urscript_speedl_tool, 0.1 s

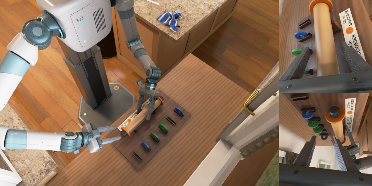R -128 1042 349, 70 62 36, -45 -1 90, 48. L 15 1171 507, -23 64 -73, -63 47 61, 82. Base. Camera 1248, -1 87 49, 100 1 0

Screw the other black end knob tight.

speedl(in_tool([0.000, 0.000, 0.000, 0.00, 0.00, 0.00]), a=5) # right
rq_move(159) # right
speedl(in_tool([0.021, -0.005, -0.167, 0.00, 0.00, 0.00]), a=5) # left
rq_move(92) # left
set_base([0.000, 0.000, 0.00])
